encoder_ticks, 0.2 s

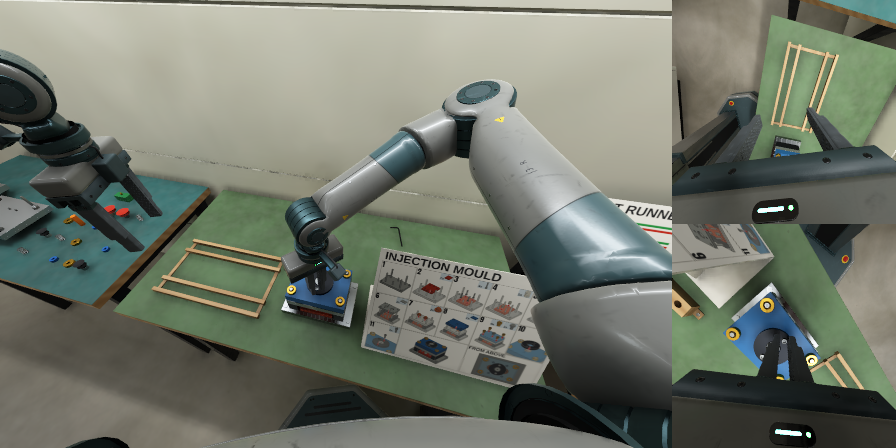R joints 98 10 -113 123 -97 67 -92, 415 17 990, 1 1 -100, -41 91 0, 15. L joints 134 62 -125 122 -71 84 -35, 477 358 1198, 0 0 -100, 100 4 0, 84. Torso joints 824. Base. Camera 134 -5 1547, 67 -7 -74, -10 -100 0
3159,2163,758,3445,949,2814,1005,15,3571,2756,629,3438,1238,3009,1651,84,824,0,0,2048

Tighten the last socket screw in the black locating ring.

3170,2157,745,3441,959,2797,598,15,3571,2756,628,3438,1237,3009,1651,84,824,0,0,2048
